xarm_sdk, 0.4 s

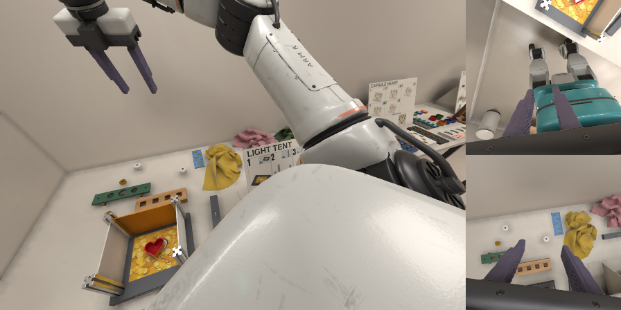R 604 -268 414, 20 -27 -94, -79 -61 0, 69. L 260 94 314, -34 0 -94, 0 -100 0, 34. Base. Head -53 42. Camera 120 -67 565, 45 -59 -67, -80 -60 0
right.set_servo_cartesian([603.5, -268.4, 413.7, 179.8, -19.9, -52.5])
right.set_gripper_position(459)
left.set_servo_cartesian([259.7, 93.8, 314.0, 179.9, 20.0, 0.1])
left.set_gripper_position(229)
base.move(0.0, 0.0, 0.0)
head.move(-53.1, 42.0)

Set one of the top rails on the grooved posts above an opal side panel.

right.set_servo_cartesian([603.3, -268.5, 413.9, 179.8, -19.9, -52.5])
left.set_servo_cartesian([259.5, 93.6, 314.0, 179.9, 19.9, 0.1])
base.move(0.0, 0.0, -12.9)
